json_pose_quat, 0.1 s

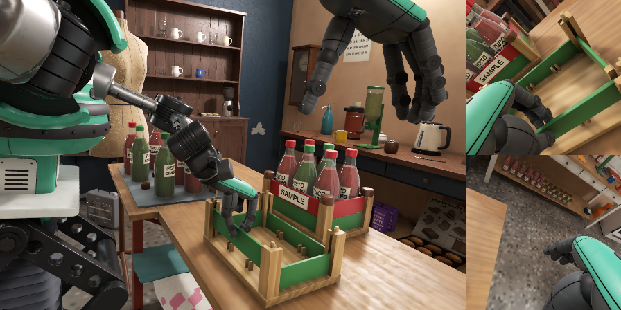R 355 -423 359, 0 1 -100, 94 -35 -1, 96, tips 15 -12 123, 21 106 124, 4 106 125, -13 107 122, -28 104 102. L 360 -156 86, 3 4 -100, -100 -7 -4, 2, tips 15 -38 124, 24 -54 125, 7 -55 125, -10 -43 56, -22 -42 51. Base. Camera 78 -663 368, 45 87 -21, 89 -45 6
{"right": {"position": [0.355, -0.423, 0.359], "rotation": [0.005, -0.822, -0.569, -0.001], "gripper": 0.096, "thumb": [0.015, -0.012, 0.123], "index": [0.021, 0.106, 0.124], "middle": [0.004, 0.106, 0.125], "ring": [-0.013, 0.107, 0.122], "little": [-0.028, 0.104, 0.102]}, "left": {"position": [0.360, -0.156, 0.086], "rotation": [0.027, -0.732, 0.681, 0.003], "gripper": 0.002, "thumb": [0.015, -0.038, 0.124], "index": [0.024, -0.054, 0.125], "middle": [0.007, -0.055, 0.125], "ring": [-0.010, -0.043, 0.056], "little": [-0.022, -0.042, 0.051]}, "base": [0.000, 0.000, 0.000]}

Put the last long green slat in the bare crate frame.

{"left": {"position": [0.360, -0.155, 0.063], "rotation": [0.029, -0.732, 0.680, -0.003], "gripper": 0.000, "thumb": [0.017, -0.049, 0.121], "index": [0.023, -0.049, 0.123], "middle": [0.006, -0.051, 0.123], "ring": [-0.010, -0.044, 0.056], "little": [-0.021, -0.042, 0.051]}}
